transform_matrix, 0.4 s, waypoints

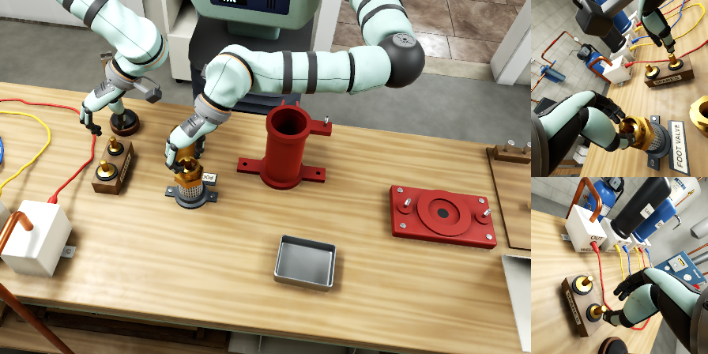R 492 -224 111, 0 0 -100, 45 -89 0, 29, tips 13 18 105, 18 60 105, 4 60 105. L 548 -47 121, 0 0 -100, -73 68 0, 29, tips 13 -19 104, 18 -60 105, 3 -60 105. Base. Camera 1055 132 803, -59 -3 -81, -14 99 7
right matrix: 0.893 0.450 0.001 0.492 0.450 -0.893 -0.001 -0.224 0.000 0.001 -1.000 0.111; gripper: 0.029; thumb: 0.013 0.018 0.105; index: 0.018 0.060 0.105; middle: 0.004 0.060 0.105
left matrix: -0.684 -0.730 -0.002 0.548 -0.730 0.684 -0.002 -0.047 0.003 0.001 -1.000 0.121; gripper: 0.029; thumb: 0.013 -0.019 0.104; index: 0.018 -0.060 0.105; middle: 0.003 -0.060 0.105
base: 0.000 0.000 0.000

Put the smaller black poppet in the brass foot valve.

right matrix: 0.893 0.450 0.001 0.492 0.450 -0.893 -0.001 -0.222 0.001 0.001 -1.000 0.111; gripper: 0.030; middle: 0.003 0.060 0.105
left matrix: -0.684 -0.730 -0.002 0.549 -0.730 0.684 -0.001 -0.047 0.003 0.001 -1.000 0.121; gripper: 0.014; thumb: 0.013 -0.028 0.104; index: 0.018 -0.052 0.105; middle: 0.003 -0.050 0.105
